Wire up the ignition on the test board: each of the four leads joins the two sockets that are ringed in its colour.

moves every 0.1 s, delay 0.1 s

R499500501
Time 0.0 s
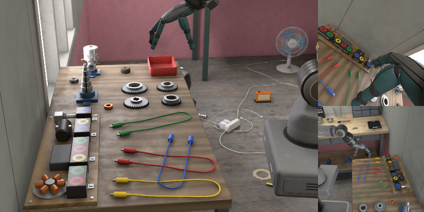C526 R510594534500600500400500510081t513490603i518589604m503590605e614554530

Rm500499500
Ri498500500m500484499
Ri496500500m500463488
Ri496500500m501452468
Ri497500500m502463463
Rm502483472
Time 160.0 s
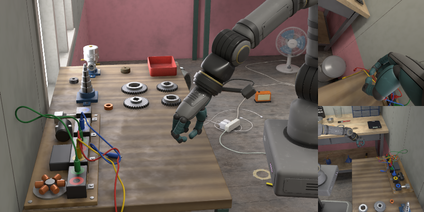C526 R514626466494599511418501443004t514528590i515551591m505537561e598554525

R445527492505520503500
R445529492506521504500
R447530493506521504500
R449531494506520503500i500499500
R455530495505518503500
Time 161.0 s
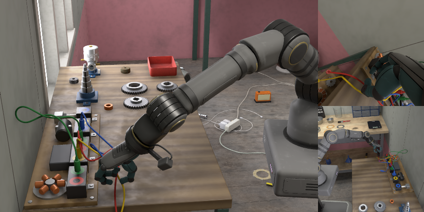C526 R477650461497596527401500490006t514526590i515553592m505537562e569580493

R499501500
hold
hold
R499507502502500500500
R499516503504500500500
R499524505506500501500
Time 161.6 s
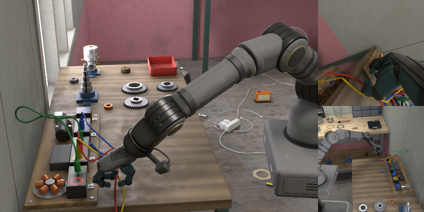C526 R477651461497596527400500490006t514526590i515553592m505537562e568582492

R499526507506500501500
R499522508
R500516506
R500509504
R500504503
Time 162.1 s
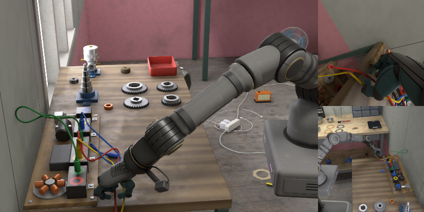C526 R476661464497594534400500490006t514526590i515553592m505537562e567587489

hold
hold
hold
Rt500503500i500495500
hold
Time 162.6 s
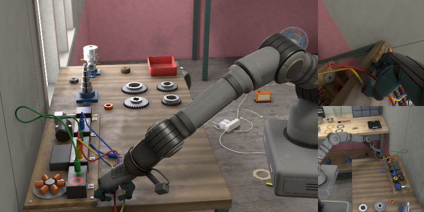C526 R476662464497594534400500490006t514526590i515553592m505537562e567587489

Rt500504500i500495500
Ri501495500
Rt500503500i501495500
Rt500503500i501495500
Rt500504500i500495499
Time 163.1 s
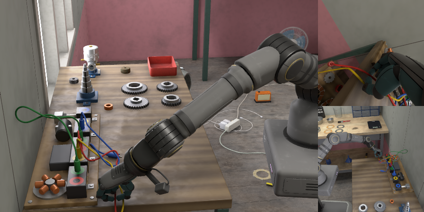C526 R476662464496594534400500490000t514530591i516546592m505537562e567587489

Ri500495498
Rt500500499i500499499
Rt501504497i501495496m500500499
Rt501508495i502492494m500500497
Rt501511494i502490493
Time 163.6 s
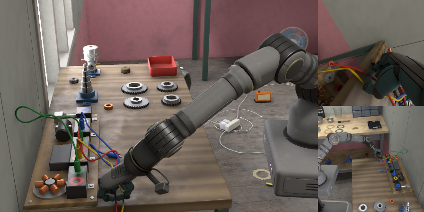C526 R476662464496594534400500490000t514531591i516544592m505537562e567587489

Rt501510495i502490494m500500497
Rm500500497
hold
Rm500500497
hold
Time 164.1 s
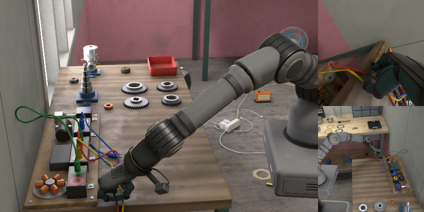C526 R476662464496594534400500490000t515532590i516543591m506537557e567587489

Rm500500497
R500496500
R501490498m500500498
R502482497m500501498
R504475496
R505469496
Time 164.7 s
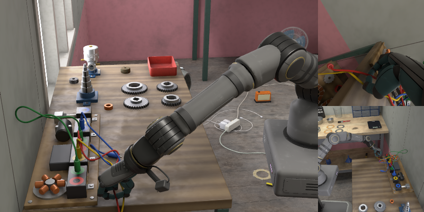C526 R476659463496594534400500490000t515532590i516543591m506537554e567586490

R506464496
R507462497
R509460498500498500500
R511459499500496500500
R513458500500495500500
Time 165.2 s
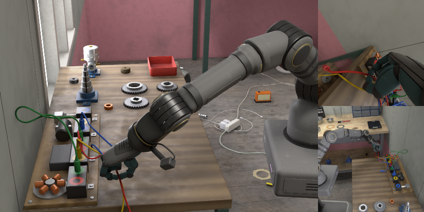C526 R479646461496594534401500490000t515532590i516543591m506538553e571579492

R515459502501495500500
R518461504501495499500
R522465507500496499500
R527469511500495500500
R530475516500495500500
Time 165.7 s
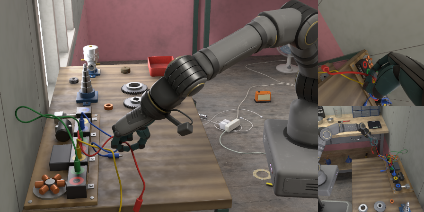C526 R486627462494594534402500482000t515532590i516543591m506538553e578569498

R531482522500495500500
R531489526500495499500
R529495531500495499500
R527498534500495499500
R523501536500496500500
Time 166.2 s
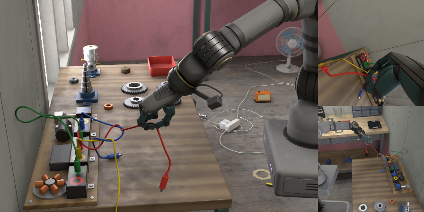C526 R499619471491594533403500474000t515532590i516543591m506538553e590558511

R520503536500496500500
R516504535500496500500
R513505533500496499500
R510505529500497499500
R507504524501498499500
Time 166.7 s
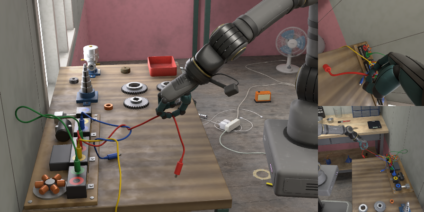C526 R508621486488594532405499468000t515532590i516543591m506538553e599554526

R504504519
R502503514
R501501508
hold
hold
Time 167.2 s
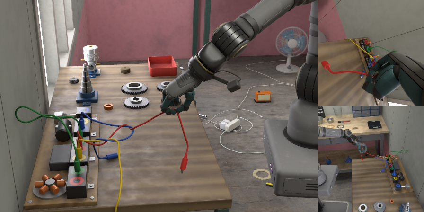C526 R510622494489594533406500466000t515532590i516543591m506538553e602553531

hold
hold
hold
hold
hold
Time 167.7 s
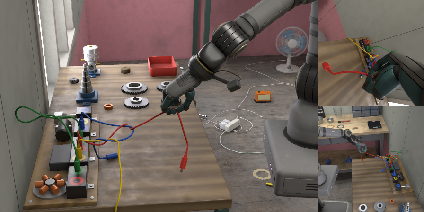C526 R510622494489594533406500466000t515532590i516543591m506538553e602553531

hold
hold
R501505506
R502512510
R503518515
